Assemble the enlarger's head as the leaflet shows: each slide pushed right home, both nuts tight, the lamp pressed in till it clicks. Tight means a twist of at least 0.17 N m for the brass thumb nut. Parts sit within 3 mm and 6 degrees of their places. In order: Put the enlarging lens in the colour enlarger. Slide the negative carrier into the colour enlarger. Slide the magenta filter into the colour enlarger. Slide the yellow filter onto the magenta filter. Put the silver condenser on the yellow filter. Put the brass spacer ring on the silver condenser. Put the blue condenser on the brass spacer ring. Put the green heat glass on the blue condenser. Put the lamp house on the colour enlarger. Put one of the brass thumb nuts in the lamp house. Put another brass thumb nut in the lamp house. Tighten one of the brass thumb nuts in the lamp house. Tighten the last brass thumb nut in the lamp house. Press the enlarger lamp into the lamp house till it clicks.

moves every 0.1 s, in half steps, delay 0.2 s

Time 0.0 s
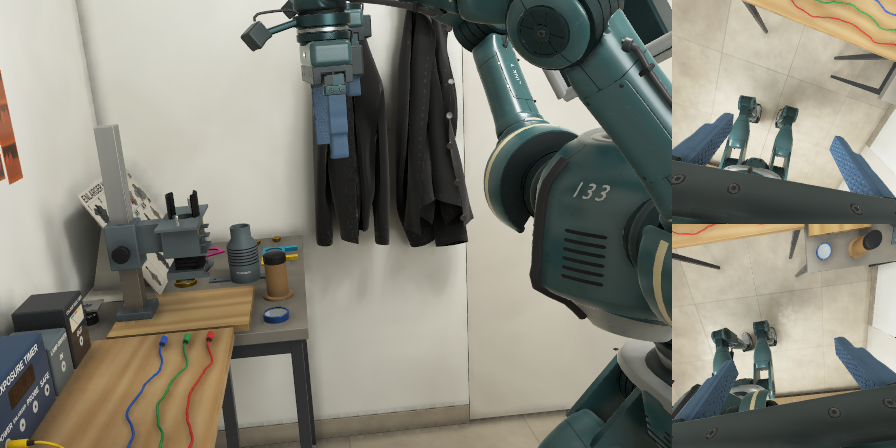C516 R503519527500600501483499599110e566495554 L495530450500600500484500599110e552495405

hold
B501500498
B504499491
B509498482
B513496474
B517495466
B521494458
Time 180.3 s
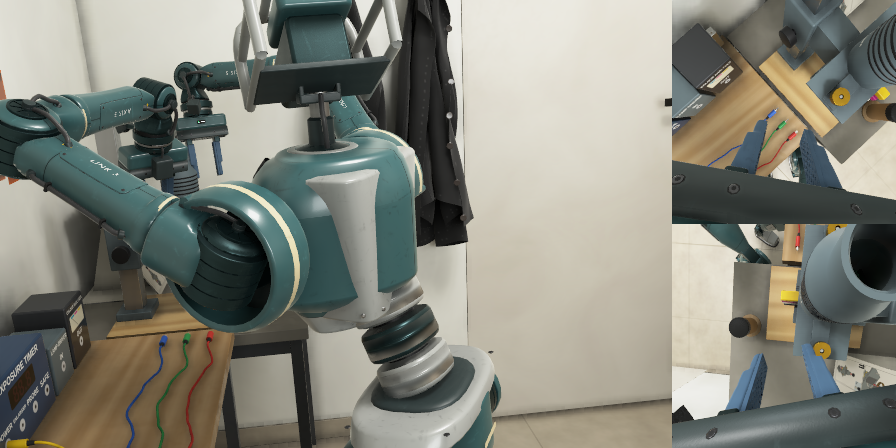C516 R420567600507597476404501473041e490515593 L411569546483596524583501555039e399522458

R460524500500528500500 L515516565497524498500
R472518498500520500500e480514501 L508510542497516498500
R485508497499512502500e494512506 L501504520
R496502499 L501502506
R500500500500500500500
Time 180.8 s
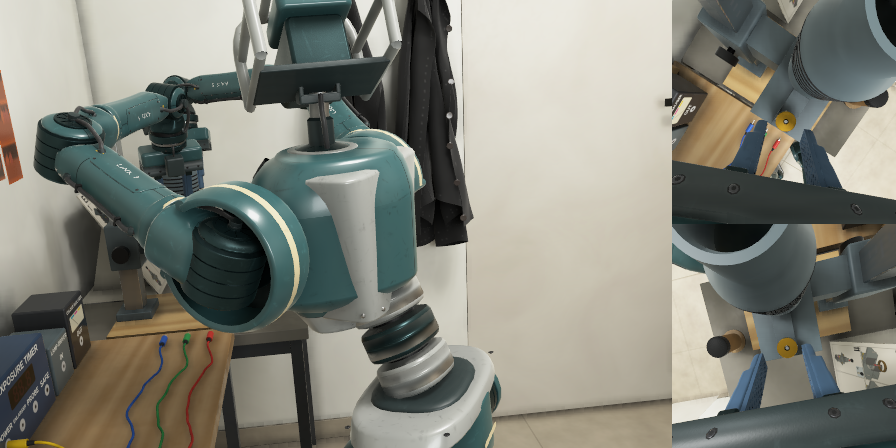C516 R411571599502597474400500494041e483519592 L414571559490597523591500541039e404527473

hold
hold
hold
R498508499 L498508503
R498518496500500500497 L496516507
R497524493 L496522507
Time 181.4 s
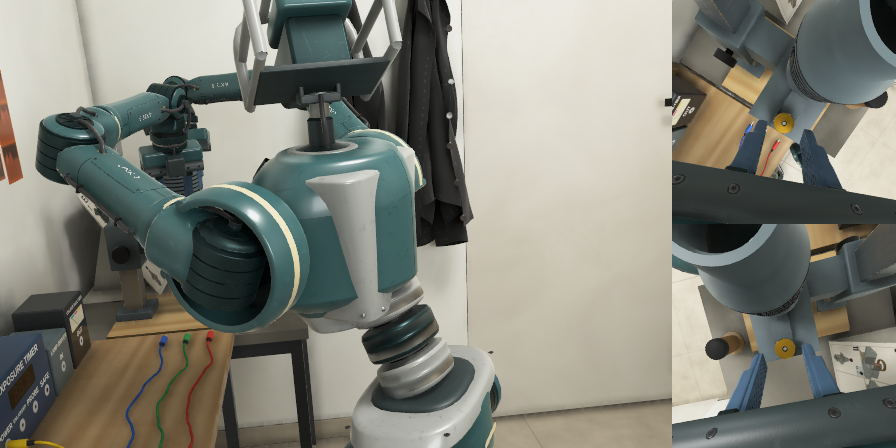C516 R411571599502597474400500493041e483519593 L414572559489597523591500541039e404528473

R499522494 L497522505502500501497
R501518496 L498520503
R501516496 L498516503
hold
hold
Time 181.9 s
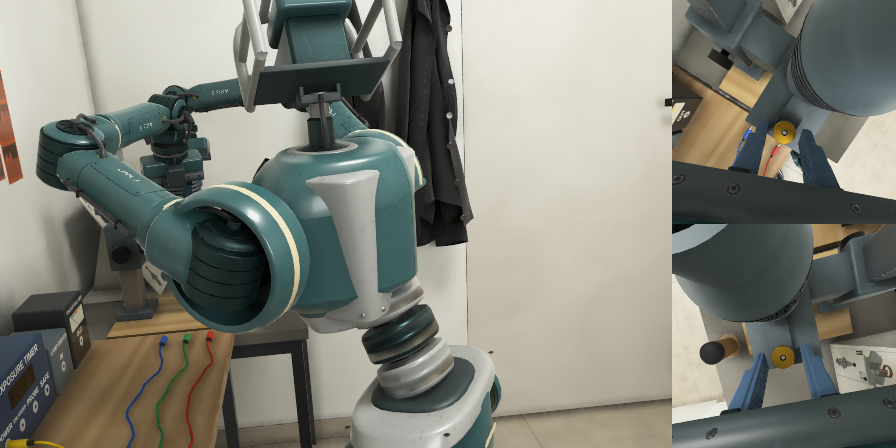C516 R411578598502597474400500493038e483520593 L413578560489596524591500541036e403530474

hold
hold
R500500500499520494481 L500500500494534508483
R500500500501544488500e499502502 L500500500493562514500
R500500500502566482500e501504503 L500500500495544511500
R498500499502582479500e501504503
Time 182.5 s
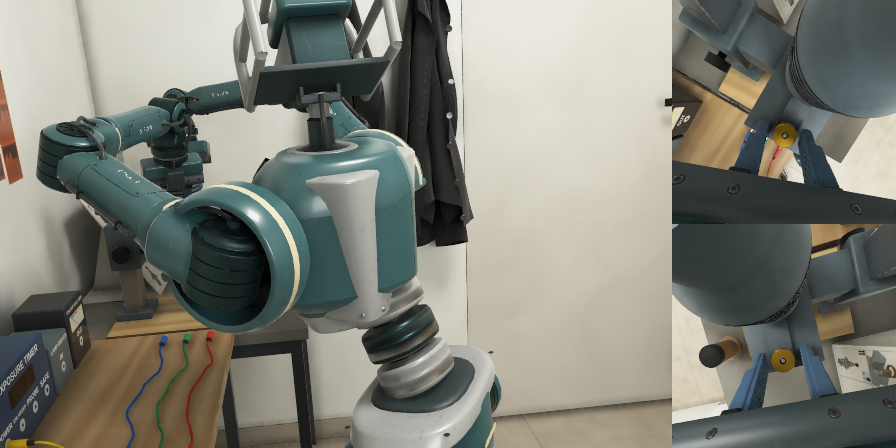C516 R411578598502597474400503505028e483520593 L413578560489597523597505524026e403531474

R498500499501588477500
R498500499499588476494e497502501 L500500500500500500494
R497500501501590477500e498504503
R497500501501588477500
R497500501500572481500e494494494
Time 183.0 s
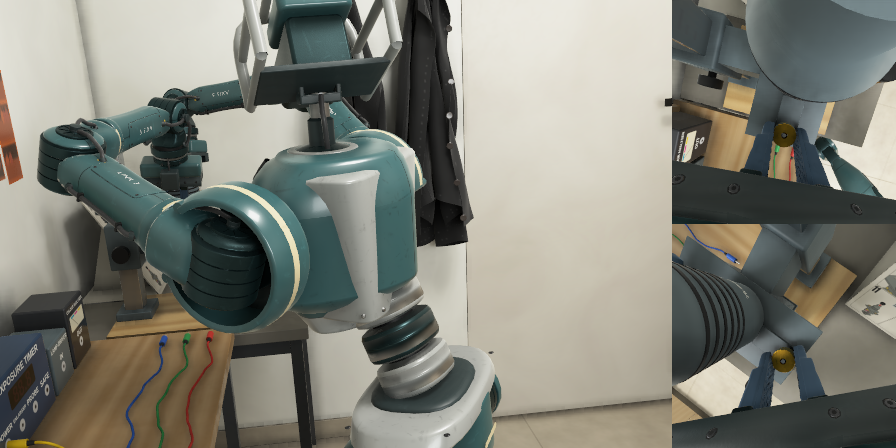C516 R411578598502597474442522579024e483520594 L413578560489597524599508511023e403531474

R497500501500554486500
R499500502500530493500
R497500501499510497500
hold
hold
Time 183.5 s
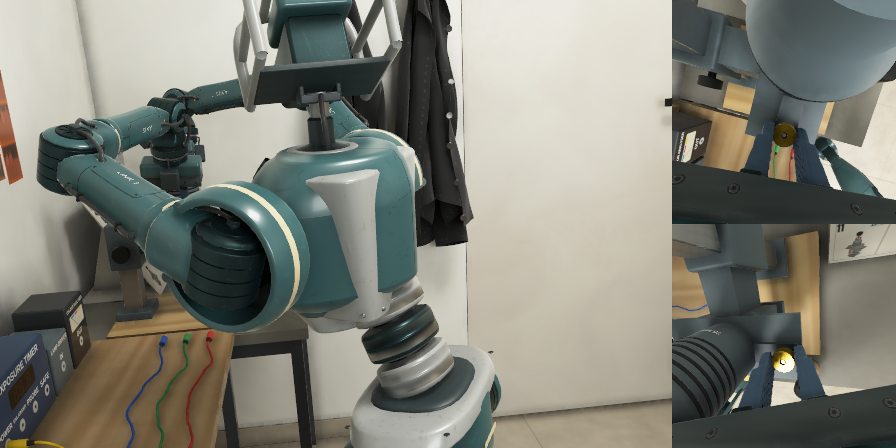C516 R411578598502597474483526595024e483519592 L413578560489597524599508511023e403531474

R497500501500476507513 L500500500503476495514
R498500499498450513500e505514511 L500500500505450489500
R500500500497426519500 L498500499507426483500
R502500501498410525500 L499500502509410479500
R500500500500404526500 L499500502511404476500
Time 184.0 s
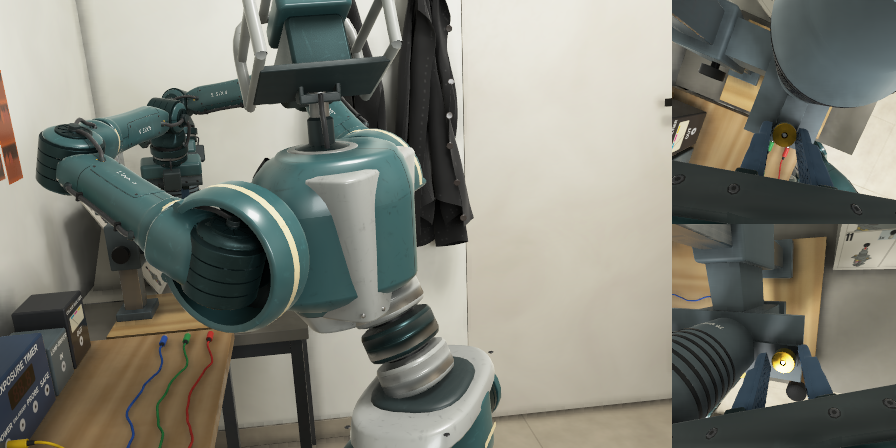C516 R411578598502596474450524583037e483521594 L413578560489597524590499544037e403531474

R498500499500402526500e502520511 L500500500511402476500
R500500500498402525500 L498500499511402476500e507484497
R502502501498402525500 L500500500511402476500
R500500500498402528500 L501500498511402476500
R500500500498402525500 L500500500511402476500
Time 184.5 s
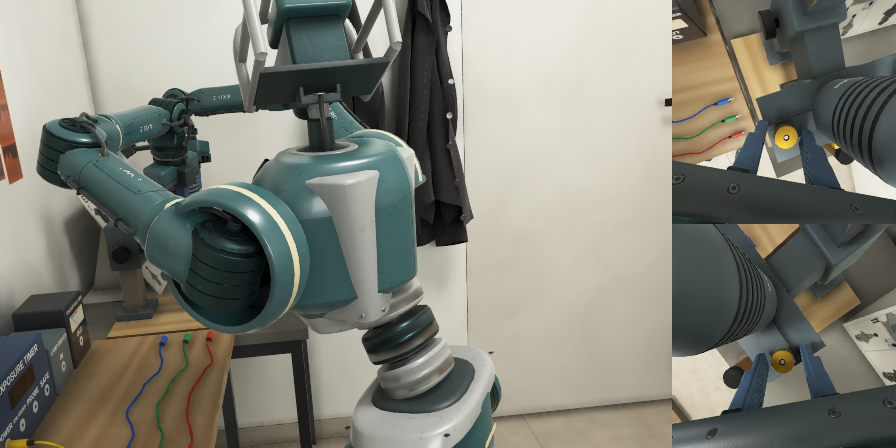C516 R411578598502597474400504507037e484526597 L413578560489596524516478596037e405527474

R500500500498402525500e499518509 L500500500511402476500
R498500499498402528500 L500500500511402476500
R500500500498402528500 L500500500511402476500
R500500500498402525500 L500500500512402474500
R500500500498402525500 L500500500512402474500e509482497
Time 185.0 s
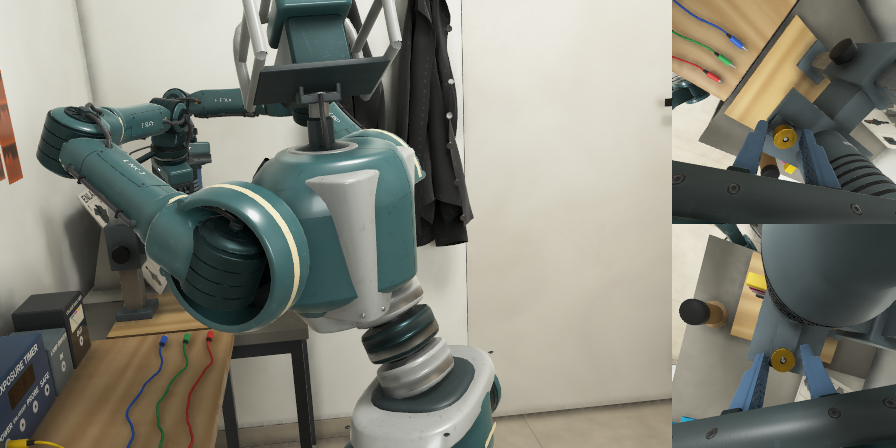C516 R411578598502597474438481424037e484529599 L413578560488596524428475565037e406524473

R500500500500402526500e499492497 L500500500509402475500
R500500500500402526500 L502498501509402475500
R498500499497402527500e501498498 L500500500511402476500
R500502500497402527500 L498502499511402476500
R500500500500402526500 L500500500511402476500
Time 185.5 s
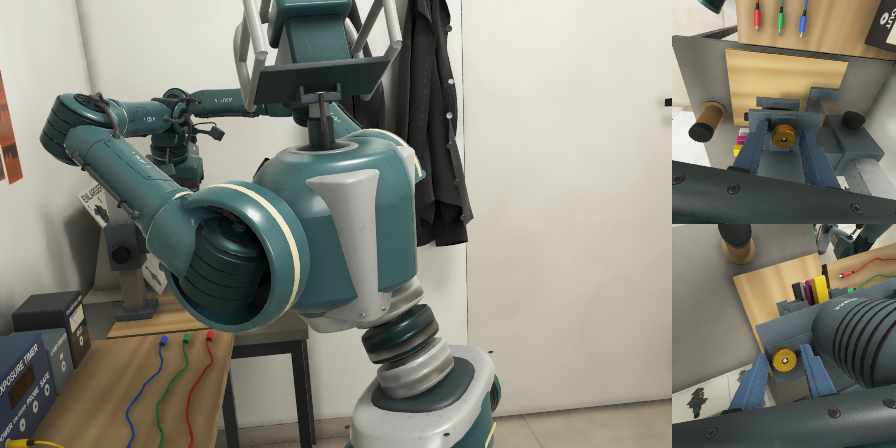C516 R411578598502597474530474408037e484529599 L413578560489596524403495476037e409520473

R500500500500402526500e501496498 L500498500511402476500
R500500500498402525500 L500500500511402476500
R500498500498402525500e499496497 L500500500511402476500
R500500500498402525500 L500500500509402475500
R500500500497402527500 L500500500509404475500
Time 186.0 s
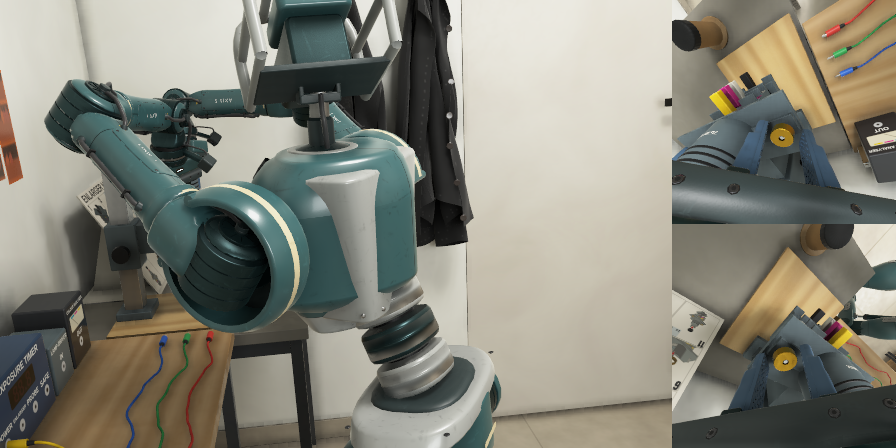C516 R411578598502597474596490473037e484529599 L413578560489596524464519409037e413515473

R502500501497402527500e503498499 L500500500511404476500
R502500501500402526500 L500500500511402476500e527476503
R498498499500406526500 L501500498510404478500
R500502500498422521500 L500500500508420481500
R500502500500442514500 L500500500505442484500
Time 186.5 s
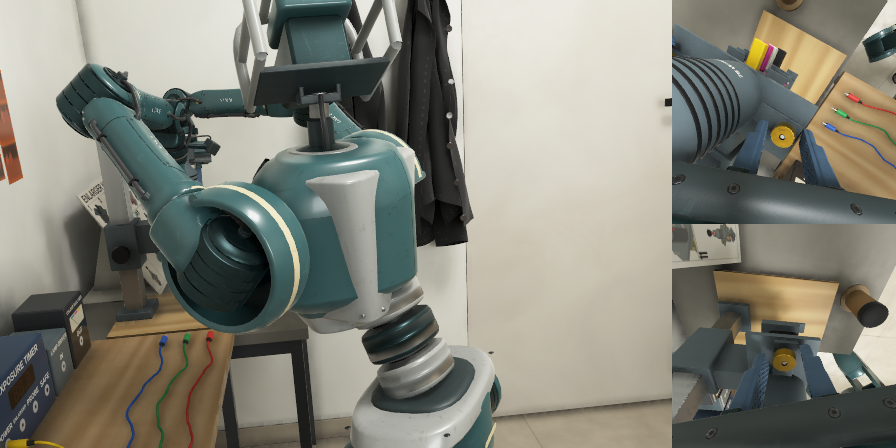C516 R411578598502597474578515561037e484530599 L413578560488596524555526421037e419510474

R500500500500468507500 L498500499504468491500
R500500500499488502500 L500500500
hold
hold
hold
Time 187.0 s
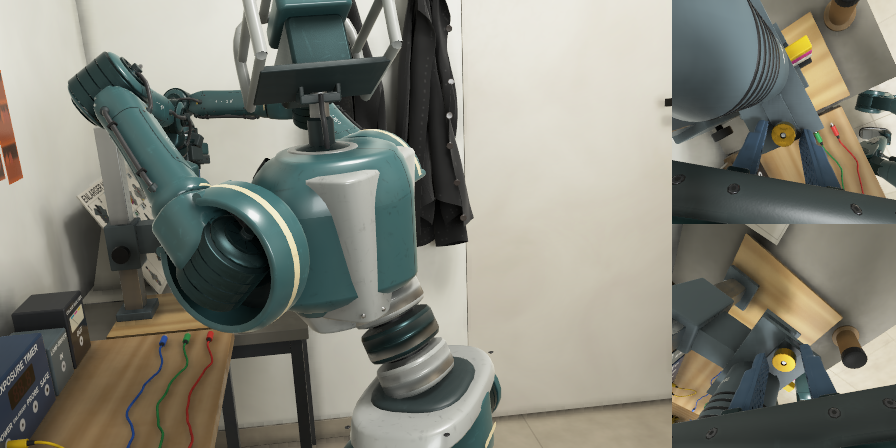C516 R411578598502597474557520580037e484531599 L413578560489596524577523441037e420509474

hold
L501500498
hold
hold
L500500500
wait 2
R500500500502524494482 L500500500498524506482
R500500500502552487500 L500500500494550513500
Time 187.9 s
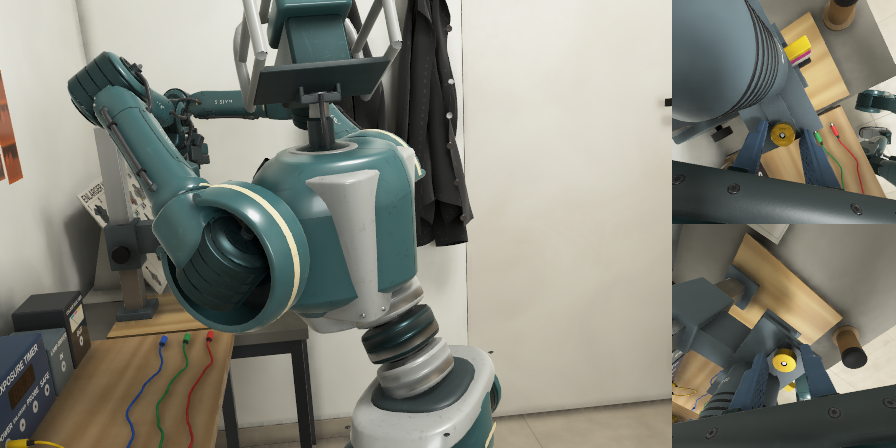C516 R411578598502597474557520580037e484531599 L413578560489597524577523440037e420509474

R500500500502576479500 L500500500492574519500
R499500497501594477500 L503500499490592522500
R498498499502602475500e501490496 L504502498489600524500
R498498499502604472500 L502502497488602526500
R498498499502604472495 L502502497488604526493
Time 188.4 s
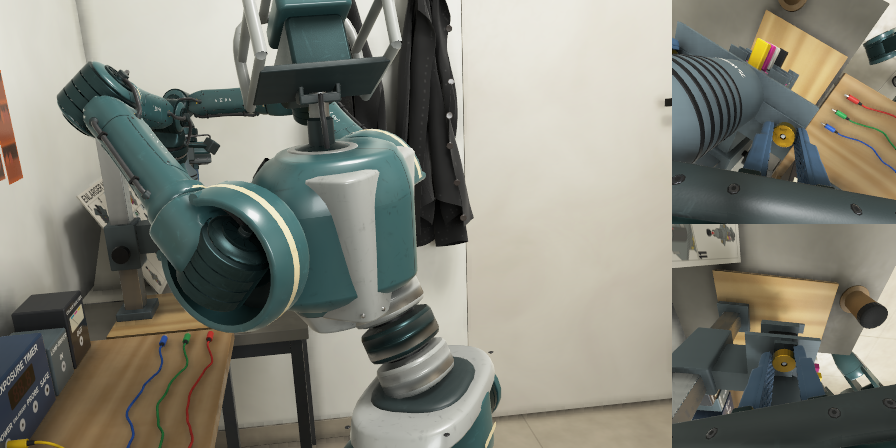C516 R411578598502597474598503519023e484528598 L413578560489596524513526404024e415513473

R498498499503604473500 L502502497488602526504
R498498499503604473500 L502502497488602526500
R498498499502604472500e496488492 L502502497486602524500
R498498499502604472500 L501502496486602524500
R498498499502604472500 L501502496489602524500
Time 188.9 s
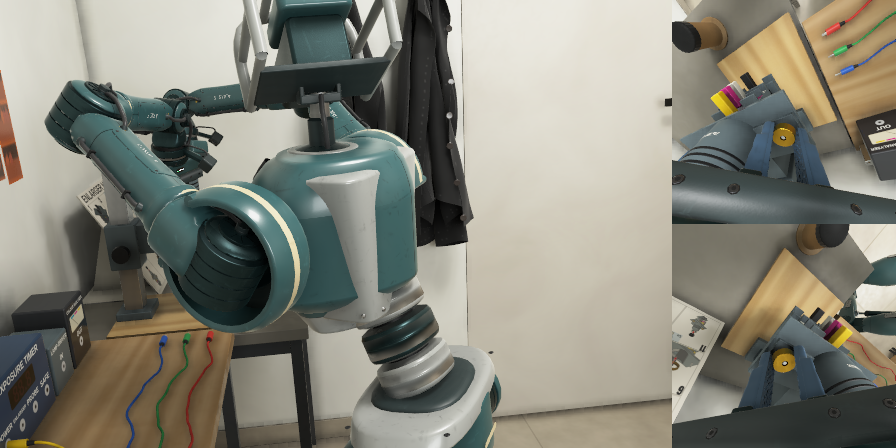C516 R411578598502597474559478422024e484523596 L413578560488596524417504444023e410518473

R497498501502604472500 L501500496489602524500
R497498501500604474500e498498496 L499500497487602527500e493510503
R497498501500604474500e502502501 L499500497487602527500
R498498499502604472500e500502500 L501500498488602526500
R498498499502604472500e499502502 L501500498490602527500
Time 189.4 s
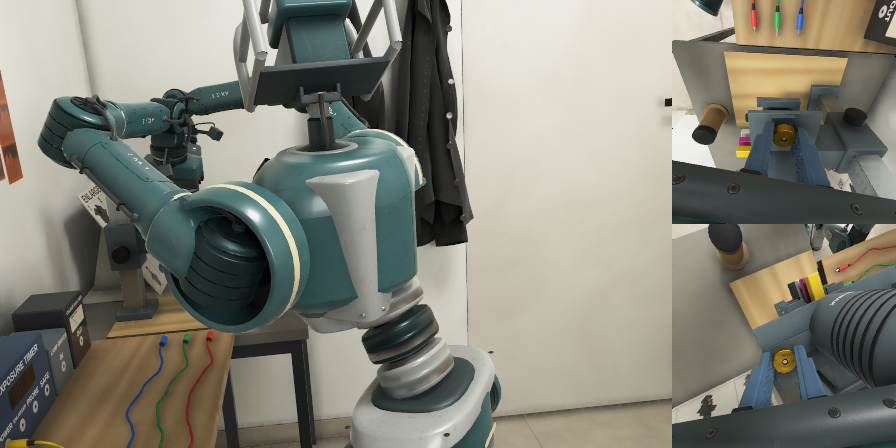C516 R411578598502596474461476411024e483521594 L413578560490597524409481537024e407523473

R498498499503602473500e500500500 L501500498490602527500
R498498499503602473500e500500500 L501500498488602526500
R498498499502604472500e498500499 L501500498488602526500
R498498499500604474500e501502503 L502500497488602526500
R498498499502604475500 L502500497489602524500
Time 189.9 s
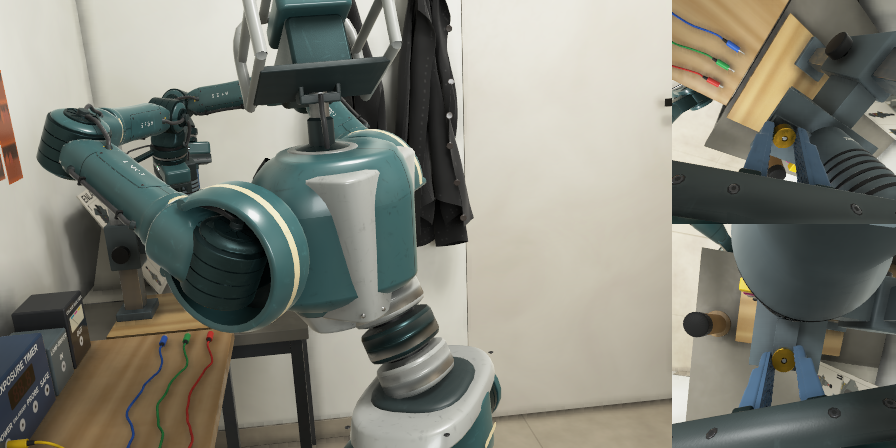C516 R411578598503597474403496475023e483521593 L413578560489597524476474594024e405526474

R498498499502604472500e498500499 L502502497489602524500
R498498499501602469500e496506499 L502502497488602526500
R498498499502604472500e497504501 L502502497488602526500
R498498499502600472500 L502500497487598523500
R498498499501584477500e494494494 L501500496490582519500
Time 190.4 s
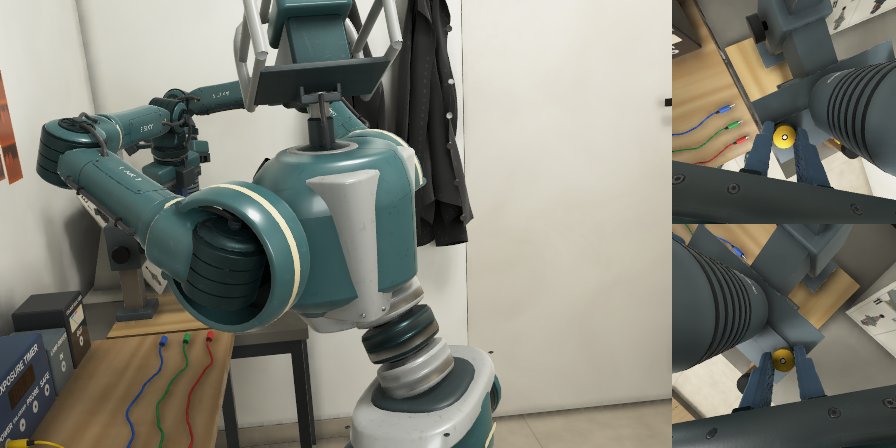C516 R411578598502597474436521574024e483520594 L413578560489596525576492565023e404530474

R498498499501562484500 L501500496493562514500
R498498499498534492500 L501502496494534508500
hold
R498498499500502500500
hold
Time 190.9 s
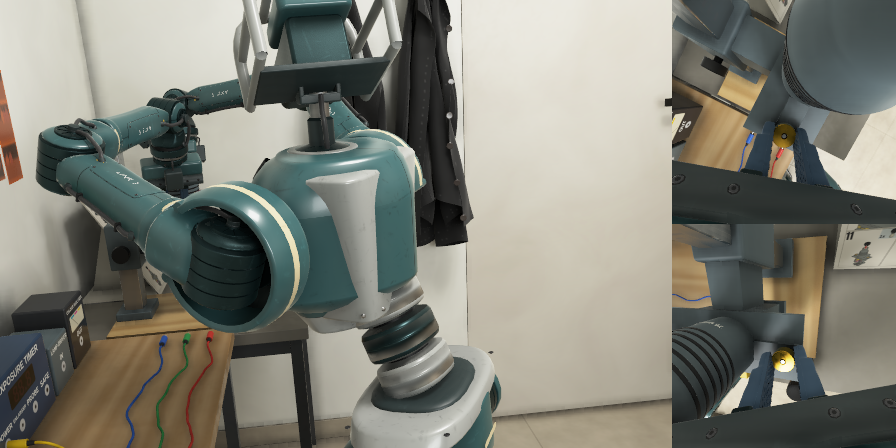C516 R411578598502597474471525592024e483519592 L413578560490596524595502532023e403531474

hold
R498500499498476506513 L499502497501476496514
R498500499498450513500 L499502497505450489500
R500500500500426519500e506518513 L500500500507428483500
R502500501499410523500 L500498500508410477500
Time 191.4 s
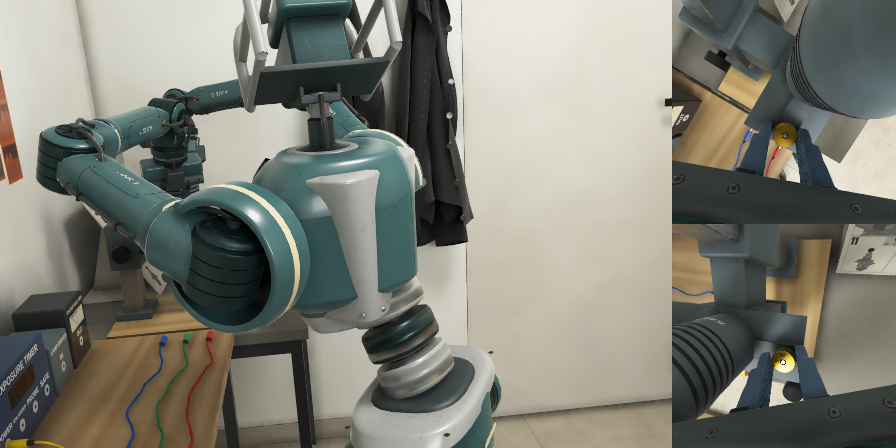C516 R411578597502597474447523582037e483520593 L413578560489596524584496555037e403531474

R502500501497402527500 L502500501511402476500e506486499
R500500500497402527500 L500500500511402476500
R500500500500402526500 L500500500511402476500
R498500499500402526500e501518510 L500500500509402475500
R498500499498402525500 L501500498511402476500
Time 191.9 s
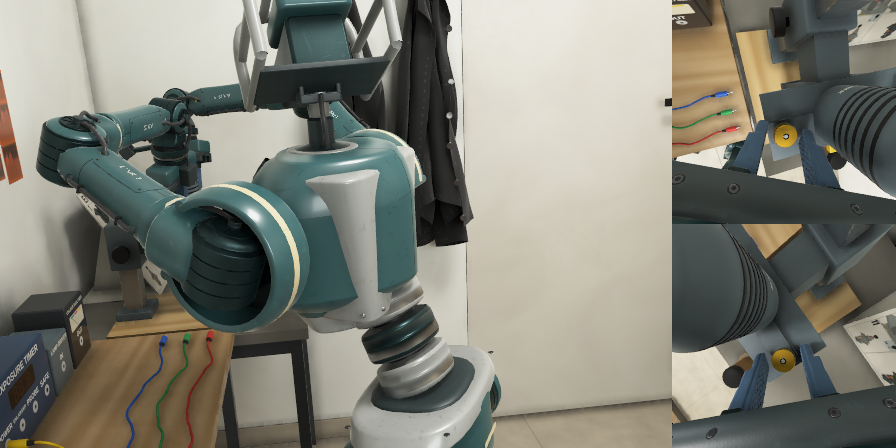C516 R411578598502597474401506514037e484524596 L413578560489596524513478597037e404528474

R502502501498402525500 L500500500511402476500
R500500500498402528500 L500500500511402476500e508484498
R500500500498402528500 L500500500511402476500
R500500500498402525500 L500500500511402476500
R500500500498402525500 L500500500511402476500
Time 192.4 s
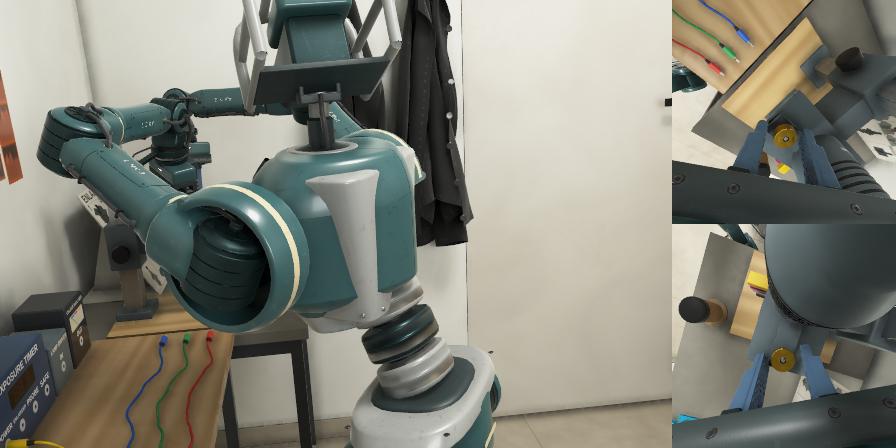C516 R411578598502597474440480423037e484528598 L413578560489596524420477555037e406524473

R500500500498402525500 L500500500511402476500
R500500500498402528500e501496498 L500500500511404476500e511482498
R500500500498402528500 L500500500511404476500
R500498500498402525500 L500498500511402476500
R500502500498402525500e498498499 L500500500511402476500
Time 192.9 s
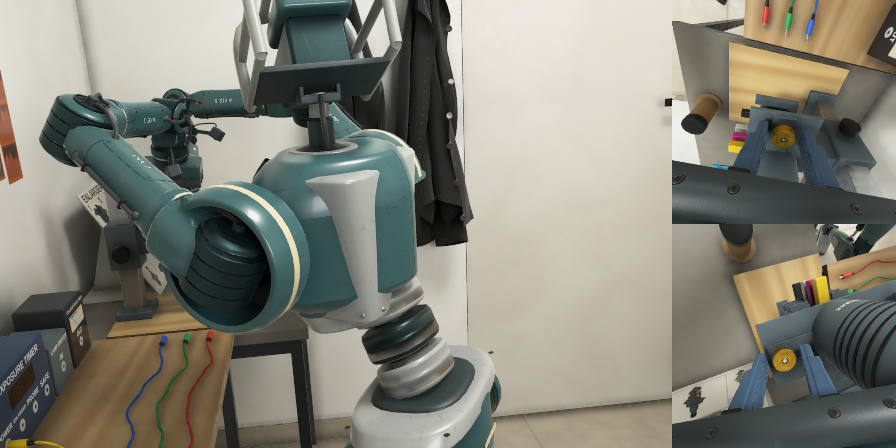C516 R411578598502597474532475409037e484529599 L413578560489596524406498466037e409520473

R500502500500402526500 L500500500511402476500
R500498500498402528500e504498501 L500500500512402474500
R500500500498402525500 L500500500512402474500
R500500500498402525500e498498499 L500500500509402475500
R500500500498402525500 L500500500509402475500
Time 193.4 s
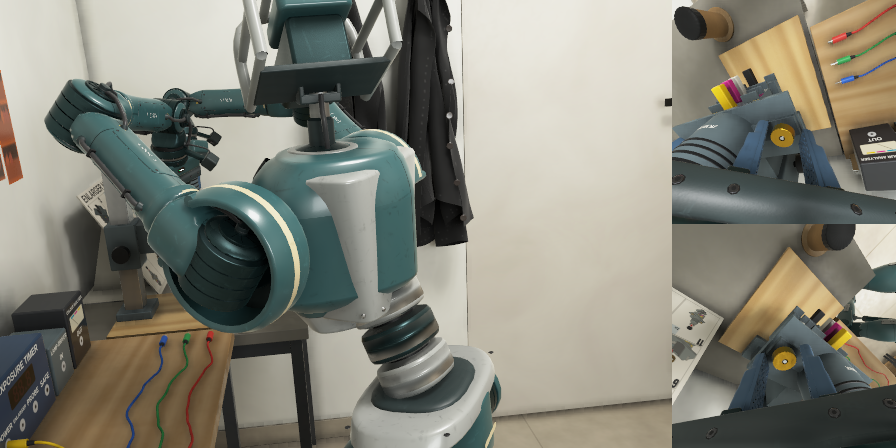C516 R411578598502597474593489466037e484529599 L413578560489596524465519408037e412516473

R500498500497402527500 L500500500511402476500
R500500500497402527500e501498498 L500500500511402476500e527478503
R500500500500402526500 L500500500509402475500
R500500500500406526500 L500500500510406478500
R500502500498422521500 L500500500508422481500
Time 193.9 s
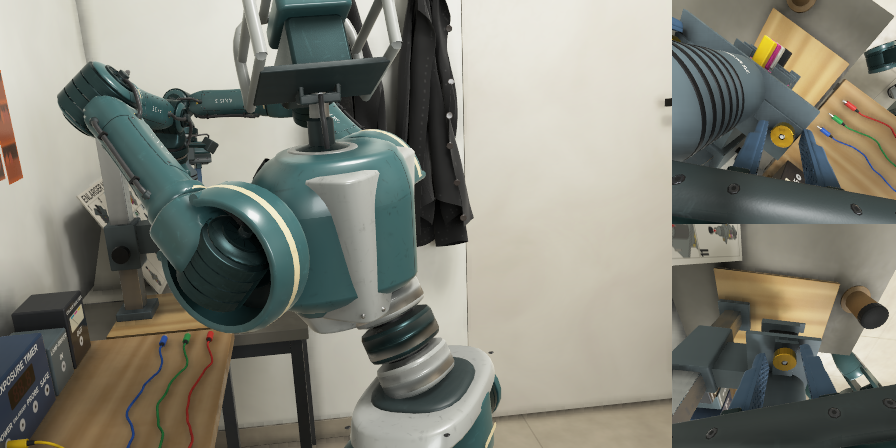C516 R411578598502597474582513556037e484529599 L413578560489596524558526423037e418511473

R500500500500442514500 L500500500505442484500
R498500499500468507500 L500500500504468491500
R500500500499490502500 L500500500501490498500
hold
R500500500500500500500
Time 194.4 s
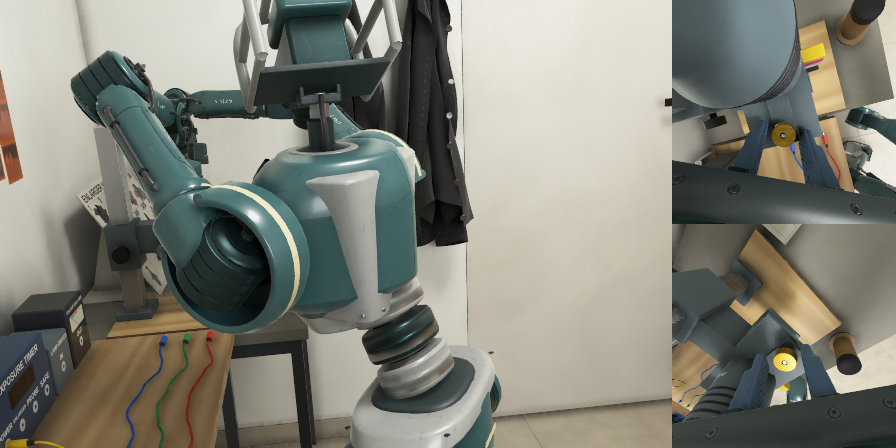C516 R411578598502597474547522585037e484531599 L413578560489597524588520458037e422508474

hold
R500500500500504500482 L500500500500504500482
R500500500502524494500 L500500500498522506500
R500500500502546487500 L501500498495546511500
R501500498500570481500 L501500498492572516500
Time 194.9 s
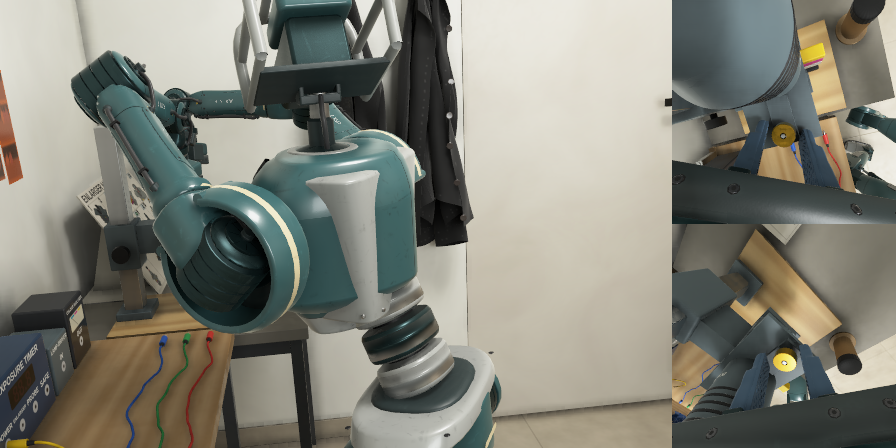C516 R411578598502597474554521582026e484530599 L413578560489596524585522451027e421509474

R498500499501590477500e502492497 L501500498490590522500
R498498499502598475500 L501500498489598524500
R498498499502598475494 L501500498489598524493
R498498499502598475500 L501500498489598524504
R498498499502598475500 L502500497489600524500
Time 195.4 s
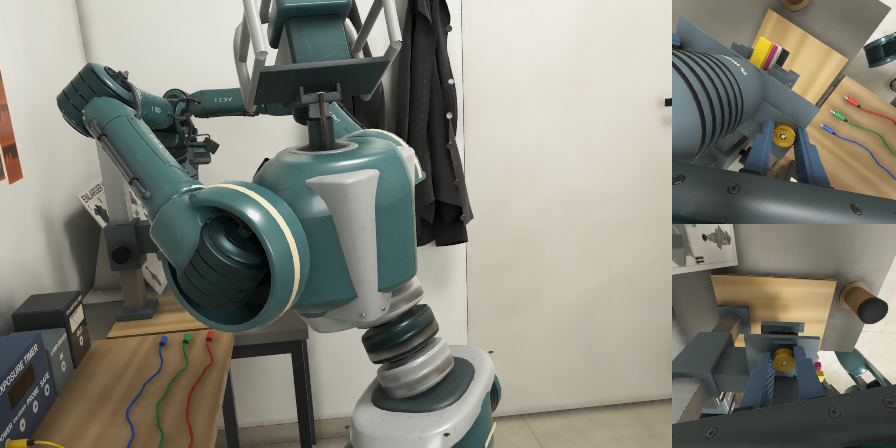C516 R411578598502597474600499506023e484527598 L413578560489596524508525403024e415513473

R498498499502598475500e497488493 L502500497489600524500
R498496499502598472500 L502500497489598524500
R498498499500598474500 L502502497489598524500
R498498499502598475500 L502502497489600524500
R498498499502598472500 L502502497489600524500
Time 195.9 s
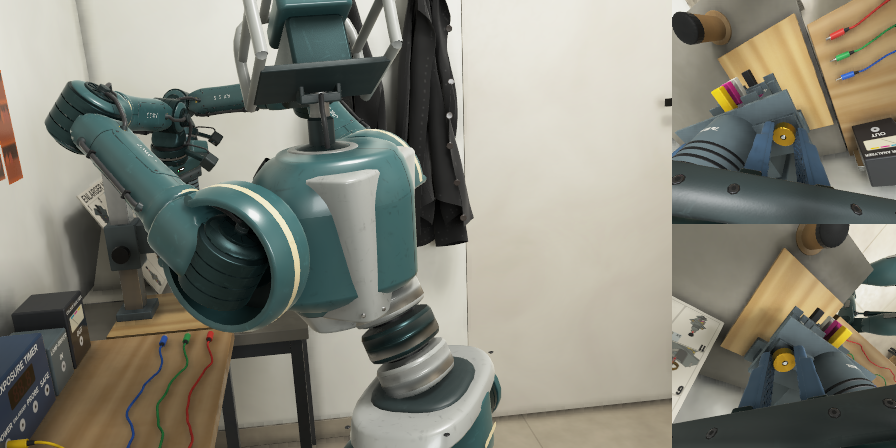C516 R411578598502597474568480430024e484523595 L413578561489596524429509430023e410518473

R498498499502600472500e494494494 L499500497487598523500e493512500
R498498499502600475500 L499500497488598526500
R498498499501598477500e501502503 L499500497488600528500
R498498499500598474500 L499500497488600526500
R498498499500598474500e497502501 L501500498488598526500
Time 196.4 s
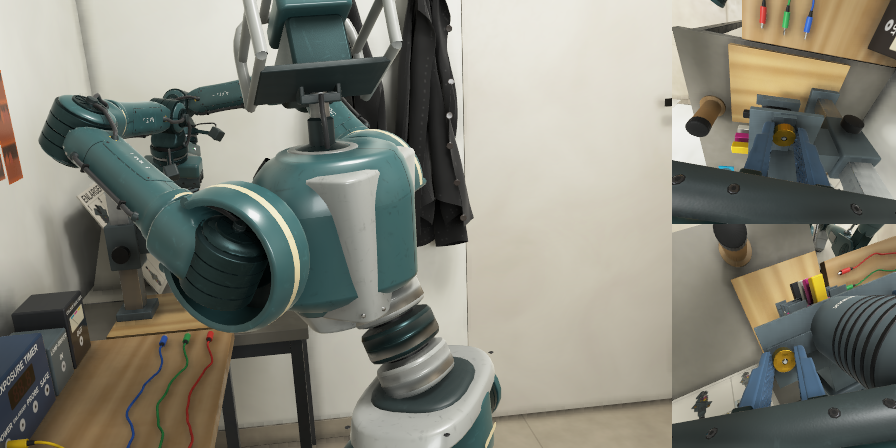C516 R411578598502597474468476408024e483520594 L413578560489596524405483527024e407522473

R498498499500598474500e499504502 L501500498491598525500
R498498499502598475500 L501500498491598525500
R498498499503598473500e499494494 L501500498489598524500
R498498499502598475500e500500500 L501500498489598524500
R498498499499598476500e499502502 L501500498489598524500
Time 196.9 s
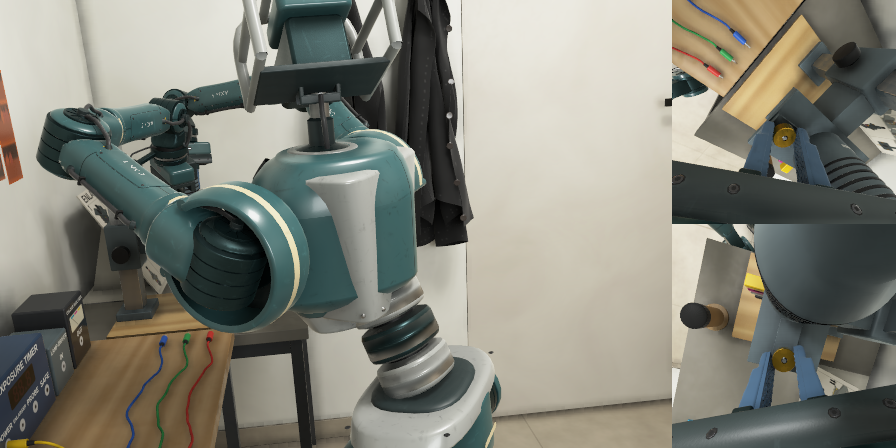C516 R411578598503597474404496473023e483520593 L413578560489597524471474592024e405526473

R498498499500598474500e500500500 L501500498489598524500
R498498499502598472500e498500499 L501500498489598524500
R498500499502598472500e497500498 L501500498489598524500
R498500499502598472500e498502499 L501500498489598524500
R498500499500596474500e497502501 L501500498489594524500
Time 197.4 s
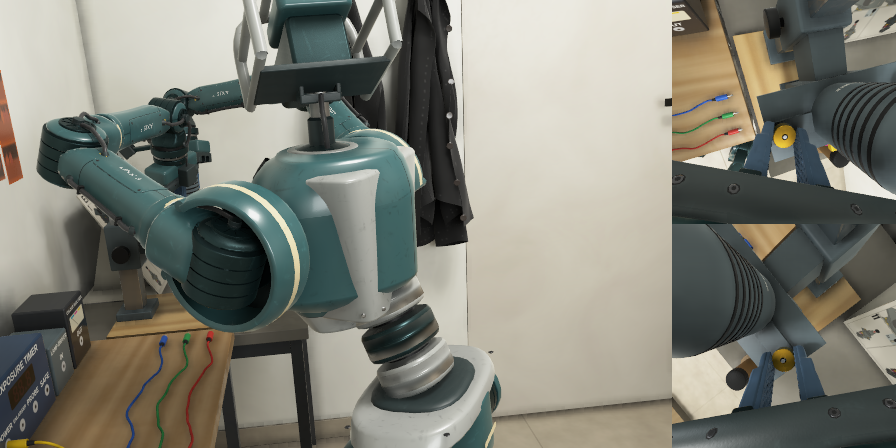C516 R411578598502597474417516554024e483519593 L413578560489596524554486583024e404529474

R500500500500580478500e497502501 L501500498491580521500
R500500500499558483500 L501500498493560514500
R500500500499532490500 L499502497496532507500
hold
hold
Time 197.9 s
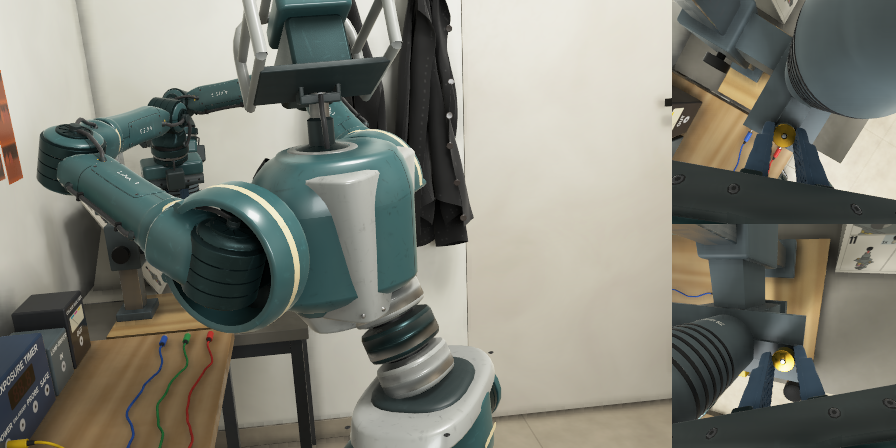C516 R411578598502597474471525592024e483519592 L413578560490596524594502533023e403531474

R500500500498478506513e502510508 L499500497501476496514
R500500500498452513500 L499500497505450489500
R500500500500426519500 L500500500507426483500
R501500498499410523500 L500500500510410478500
R500500500498404525500e506520513 L500500500511404476500
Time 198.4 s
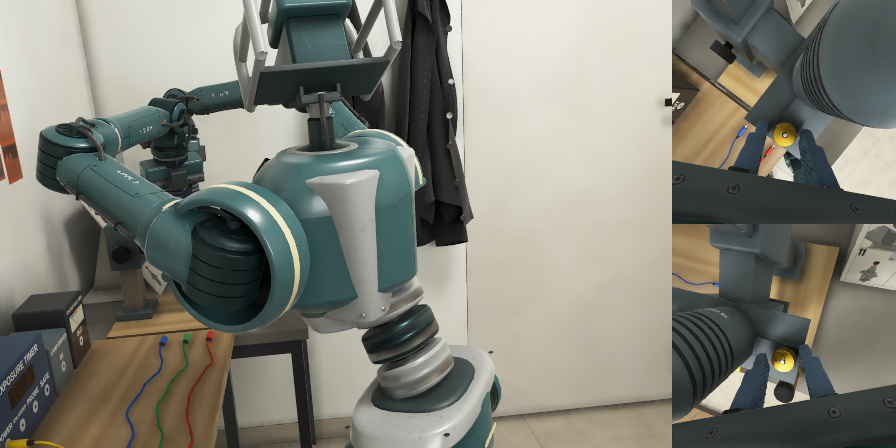C516 R411578598502597474439522577037e483521594 L413578560489597524578494563037e403531474

R500502500500402526500 L500500500511402476500
R500500500500402526500 L500500500511402476500e507484497
R500500500498402525500 L500500500511402476500
R500500500498402525500 L500500500509402475500
R500500500497402527500e502518511 L500500500512402474500
